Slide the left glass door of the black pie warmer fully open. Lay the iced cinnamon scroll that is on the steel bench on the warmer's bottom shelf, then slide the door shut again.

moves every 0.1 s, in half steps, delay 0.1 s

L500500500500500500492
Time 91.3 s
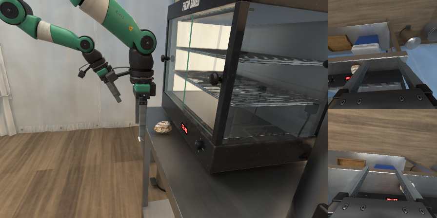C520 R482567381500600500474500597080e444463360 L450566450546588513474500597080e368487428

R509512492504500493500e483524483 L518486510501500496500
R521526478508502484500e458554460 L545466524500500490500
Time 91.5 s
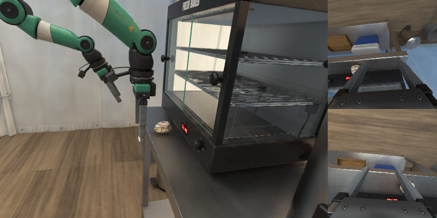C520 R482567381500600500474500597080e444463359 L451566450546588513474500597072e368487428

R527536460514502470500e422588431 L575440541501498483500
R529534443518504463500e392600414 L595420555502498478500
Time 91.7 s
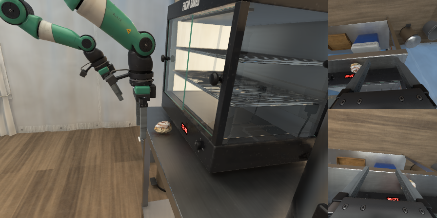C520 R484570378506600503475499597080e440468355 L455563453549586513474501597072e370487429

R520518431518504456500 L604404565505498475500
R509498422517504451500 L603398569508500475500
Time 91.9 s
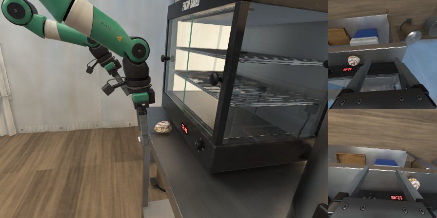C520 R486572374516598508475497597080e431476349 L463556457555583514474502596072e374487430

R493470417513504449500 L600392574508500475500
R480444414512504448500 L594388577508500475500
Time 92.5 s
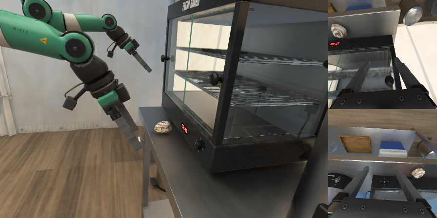C520 R481559356552584514477498597080e393487332 L483532473569570518474501597072e385485436

R464406452501504470500
R477440471
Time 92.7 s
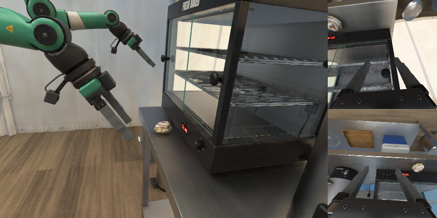C520 R477550351559579514478499598080e383486329 L484529476570569519474500597072e387485437

R490470487500502490500
hold
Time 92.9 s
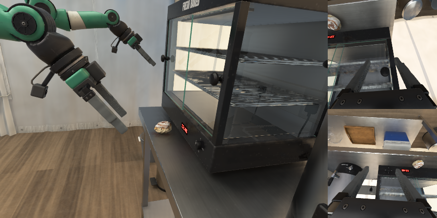C520 R476547350562577514479500598080e380485329 L485529476570569519474500597072e387485437

R501496498
hold
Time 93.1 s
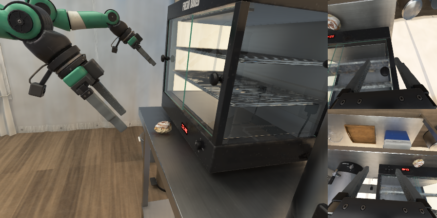C520 R476547349563577513479500598080e379485329 L485529476570569519474500597072e387485437

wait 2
L527490512500500500484
L552480522499500502482
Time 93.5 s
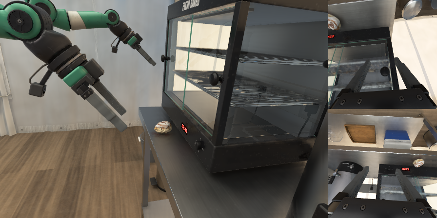C520 R476547349563577513479500598080e379485329 L485529476570569519474500597072e387485437

L577472529
L578472528
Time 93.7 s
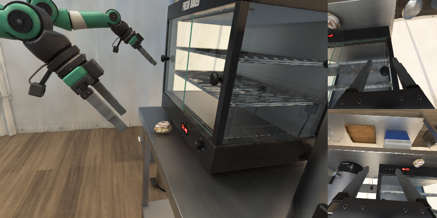C520 R476547349563577513479500598080e379485329 L489527478570569519474500597054e392483440

L559480520
L535490511500500500468
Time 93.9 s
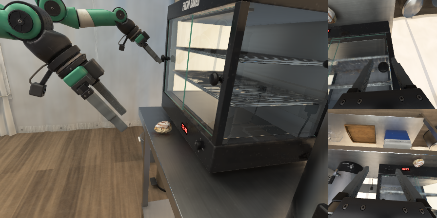C520 R476547349563577513479500598080e379485329 L495525480570569519474500597054e398480442

hold
L506500499
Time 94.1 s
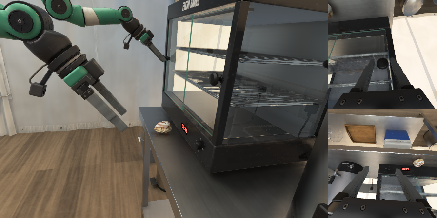C520 R476547349563577513479500598080e379485329 L497525480570569519474500597034e399480443

L504500498500500500500
L505500494
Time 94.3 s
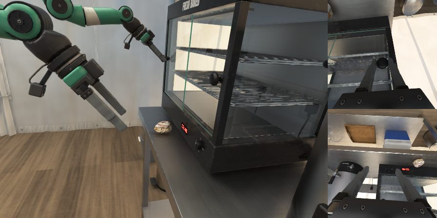C520 R476547349563577513479500598080e379485329 L497525480570569519474500597034e400480443

L513500469
L522500435
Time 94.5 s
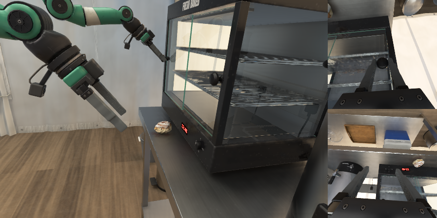C520 R476547350563577514479500598080e379485329 L497525480570569519474500597034e400480443

L534500393
L542500364
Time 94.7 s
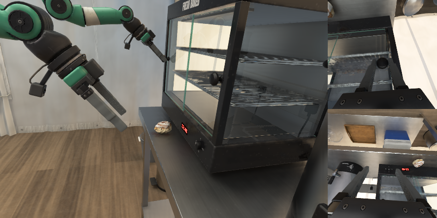C520 R476547350563577513479500598080e379485329 L499525474569569520473499596034e400480440

R501500498 L546500346
L550500339
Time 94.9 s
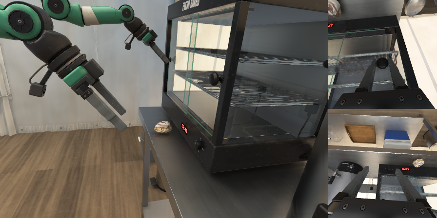C520 R476547350563577513479500598080e379485329 L502525464569570520473499596034e401480436

L548500338
L547500345
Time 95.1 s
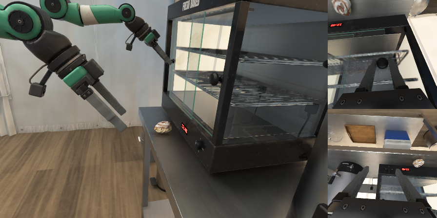C520 R476547350563577513479500598080e379485329 L505525453569569521473499596034e402480432

L539498371
L530498403
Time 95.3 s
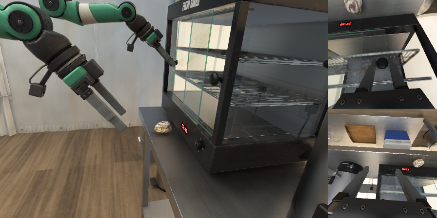C520 R476547350563577513479500598080e379485329 L508525442569569521473499596034e405479429

L520498438
hold
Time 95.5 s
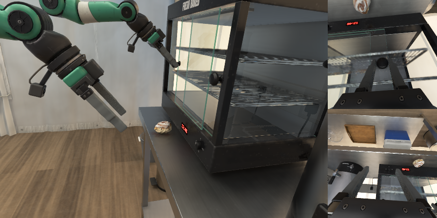C520 R476547350563577513479500598080e379485329 L509525437569570521473499596034e406478427

hold
hold
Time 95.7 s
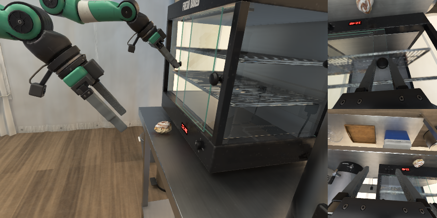C520 R476547350563577513479500598080e379485329 L510525436569570520473499596034e407478426

hold
L505498491497502497516
hold
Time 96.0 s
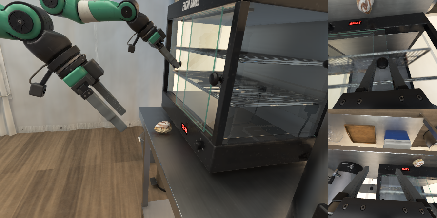C520 R476547350563577513479500598080e379485329 L510525436569570520473499596034e407478426

hold
L503500497
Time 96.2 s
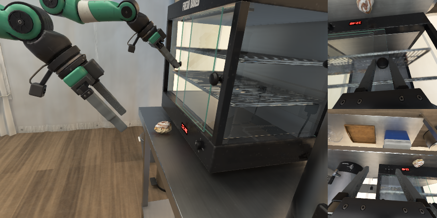C520 R476547349563577513479500598080e379485329 L510524434570569519473500596049e407477426

L496502499500502500530
L471506494500508497500
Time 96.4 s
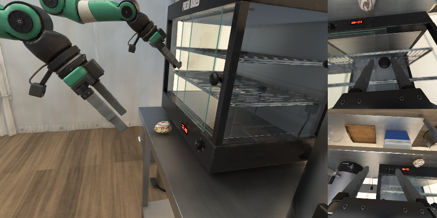C520 R476547349563577513479500598080e379485329 L510524434570569519474500596057e407478426

L442512483501516496500
L414526460501522493500
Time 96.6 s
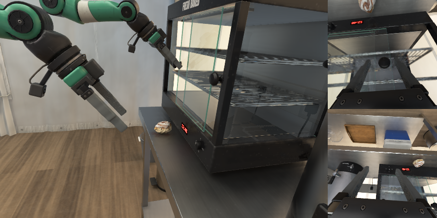C520 R476547349563577513479500598080e379485329 L509525434570569518475500597080e403479426

L403538436502528491500
L411546419502526491500
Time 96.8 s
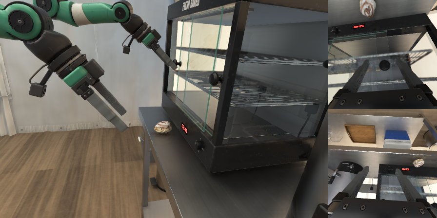C520 R476547349563577513479500598080e379485329 L502526432572567514481500598080e395483427

L427546419502524491500
L453534441
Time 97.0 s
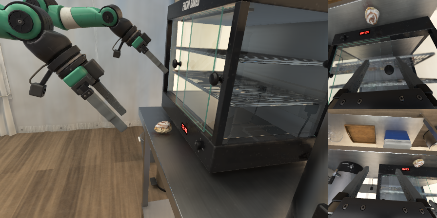C520 R476547349563577513479500598080e379485329 L495530425575566509488500599080e387485426

L475520464
hold
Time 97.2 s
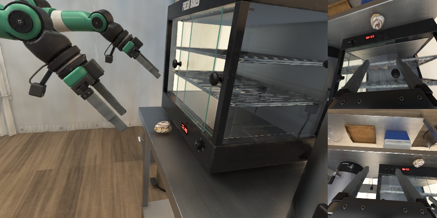C520 R476547349563577513479500598080e379485329 L491533420576564506492500600080e384486426

hold
hold
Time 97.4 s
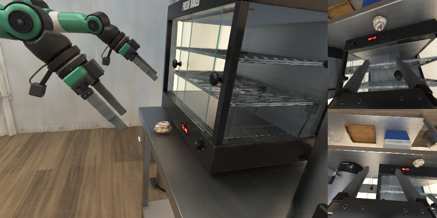C520 R476547349563577513479500598080e379485329 L491533419577564506493500600080e384486426

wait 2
R500506500 L500506500
R500518500e500516500 L500516500e500516500
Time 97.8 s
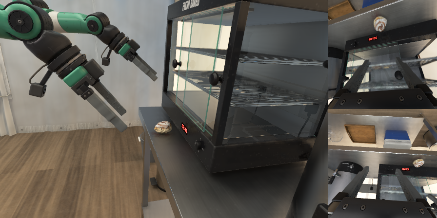C520 R476547349563577513479500598080e379485329 L491533419577564505493500600080e384486426

R500532500e500532500 L500532500e499534502
R500548500e500550500 L500548500e499550502
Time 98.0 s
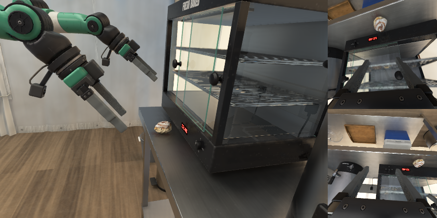C520 R476548349563577513479500598080e379487329 L491535419577564505493500600080e384487426

R500562500e500558500 L500564500e500558500
R500570500e502560501 L500570500e500560500
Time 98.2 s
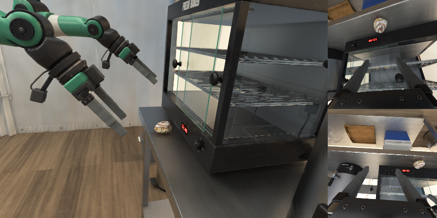C520 R476552349563577513479500598080e379491329 L491538419577564505493500600080e384491426

R500568500e502560501 L500568500e500560500
R500564500e502560501 L500564500e500560500
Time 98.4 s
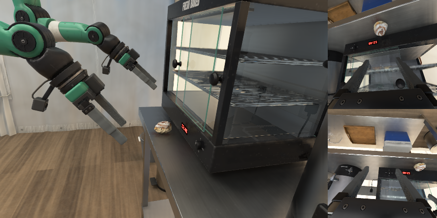C520 R476557349563577513479500598080e380496329 L491544419577564505493500600080e384496426

R500562500e500560500 L500562500e500560500
R500562500e500560500 L500562500e500560500
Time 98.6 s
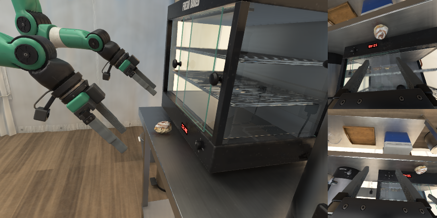C520 R476562349563577513479500598080e380500329 L491548419577564505493500600080e384500426

R500562500e500560500 L500560500e500560500
R500560500e500560500 L500560500e500560500
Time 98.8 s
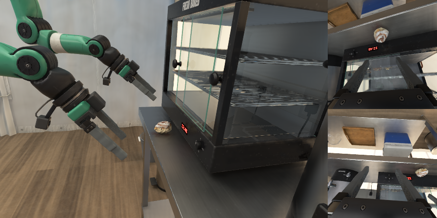C520 R476566349563577513479500598080e380505329 L491553419577564505493500600080e384505426

R500560500e500560500 L500560500e500560500
R500558500e500560500 L500560500e500560500
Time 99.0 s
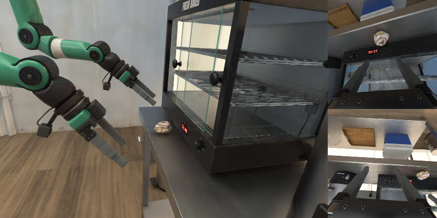C520 R476571349563577513479500598080e380509329 L491558419577564505493500600080e384509426

R500560500e500560500 L500560500e500560500
R500558500e500560500 L500558500e500560500
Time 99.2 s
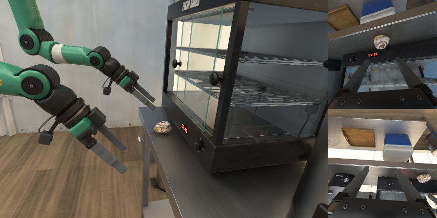C520 R476576349563577513479500598080e380514329 L491562419577564505493500600080e384514426

R500558500e500560500 L500558500e500560500
R500558500e500560500 L500558500e500560500
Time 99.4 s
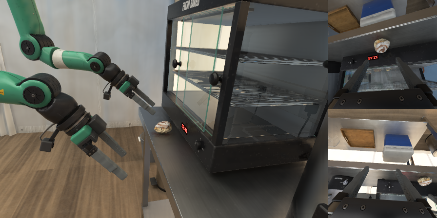C520 R476580349563577513479500598080e380518329 L491567419577564505493500600080e384518426

R500554500e498560499 L500554500e499560502
R500546500e496558499 L500544500e497560500
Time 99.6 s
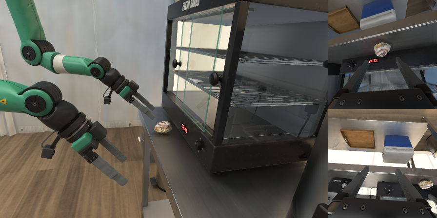C520 R476584349563577513479500598080e380523329 L491571419577564505493500600080e384523426

R500530500e497542500 L500530500e497544500
hold
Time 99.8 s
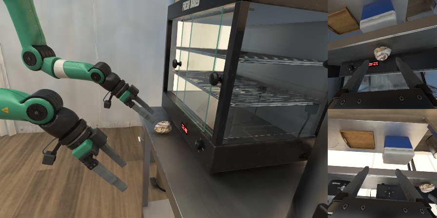C520 R476588349563577513479500598080e379527329 L491574419577564505493500600080e384527426

hold
hold
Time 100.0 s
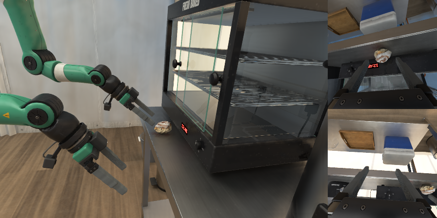C520 R476589349563577513479500598080e379528329 L491576419577564505493500600080e384528426

hold
hold
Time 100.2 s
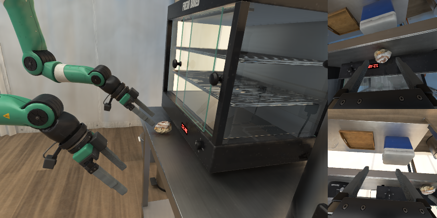C520 R476589349563577513479500598080e379528329 L491576419577564505493500600080e384528426

L503504500
L519516502
L539532506500502500500
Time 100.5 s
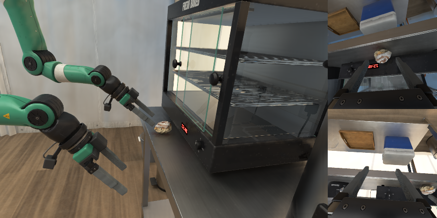C520 R476589349563577513479500598080e379528329 L491576419577564505493500600080e384528426

L560548508
L570558509
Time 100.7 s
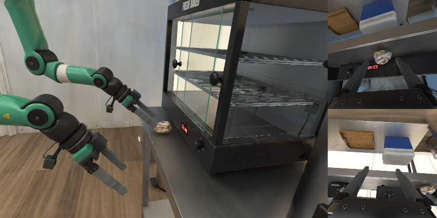C520 R476589349563577513479500598080e379528329 L495579420577564505494500600080e389527426

L563552508
L549540504
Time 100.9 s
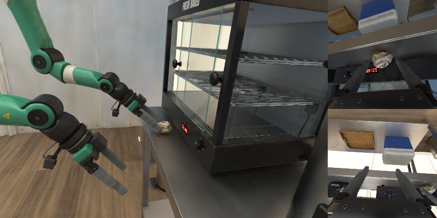C520 R476589349563577513479500598080e379528329 L500584421577564505494500600080e396525425

L529526503
L516514500500500500473
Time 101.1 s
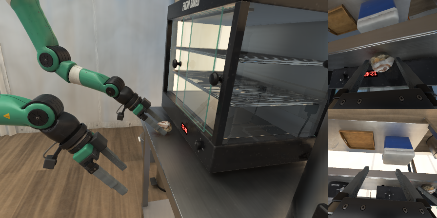C520 R476589349563577513479500598080e379528329 L503586421577564505494500600080e400523425

L507508501
L504504501
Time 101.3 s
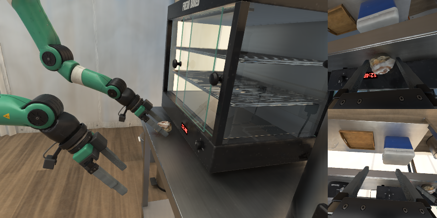C520 R476589349563577513479500598080e379528329 L504587421577564505494500600080e401523425

hold
hold
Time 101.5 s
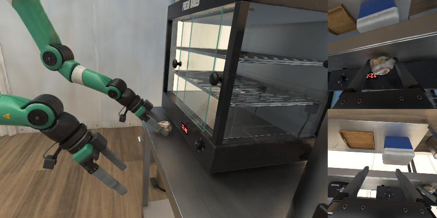C520 R476589349563577513479500598080e379528329 L504587421577564505494500600054e402522424

hold
L500496500
L498472499
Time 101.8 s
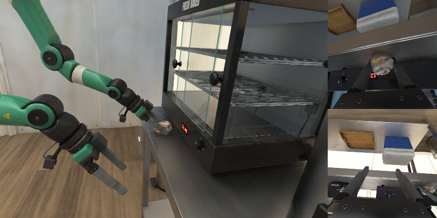C520 R476589349563577513479500598080e379528329 L505587421577564505494500600054e402522425

L494444501
L492412506500498500500
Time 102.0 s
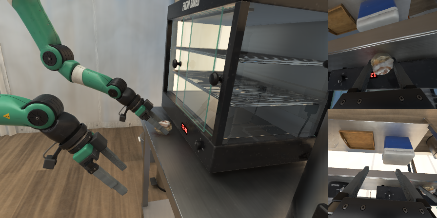C520 R476589349563577513479500598080e379528329 L504584421577564505494500600054e400523425

L490394518500496497500
L488392550501488493500
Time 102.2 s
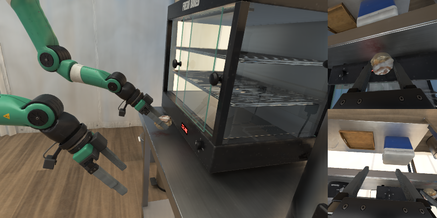C520 R476589349563577513479500598080e379528329 L504577422577564505493500600053e397524425

L485402584502480488500
L481418614503474484500
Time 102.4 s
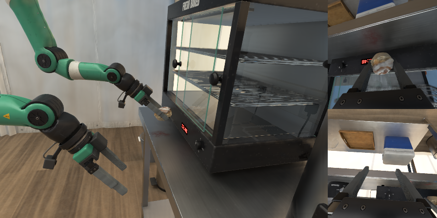C520 R476589349563577514479500598080e379528329 L503569426578562508489500599053e394526426

L479430633504474483500
L477442642503478484500
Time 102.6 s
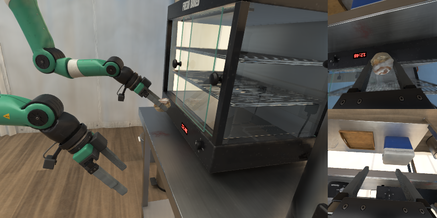C520 R476589349563577514479500598080e379528329 L501563435580559514483500598053e391526428

L476454643503482487500
L478468634503488490500
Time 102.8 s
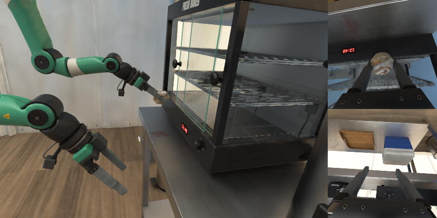C520 R476589349563577514479500598080e379528329 L500559446581556518478500597053e389527430

L479478617
L485488581501496496500
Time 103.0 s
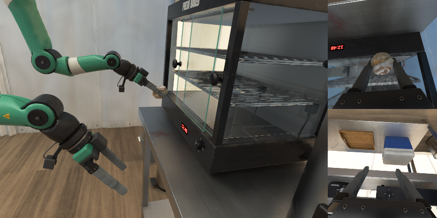C520 R476589349563577514479500598080e379528329 L498557456582554521475500597053e388527432

L492494548
hold
